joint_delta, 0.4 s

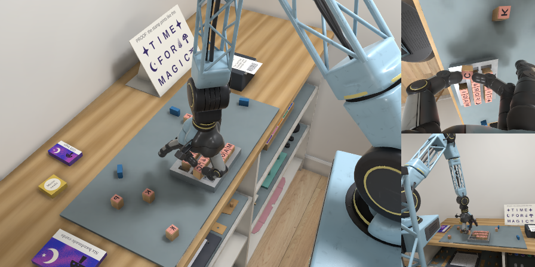R joints 23 40 -2 133 31 1 -35, 502 -207 82, 10 -6 -99, 94 -33 11, 18, tips 0 -24 158, 30 108 169, 0 18 160, -30 105 171. Torso joints 662. Base. Camera 199 599 996, 26 -69 -67, -94 -35 0

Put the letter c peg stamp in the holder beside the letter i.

R646495581527397437415485t500502499i500498501m500496498r500500500 B500500500
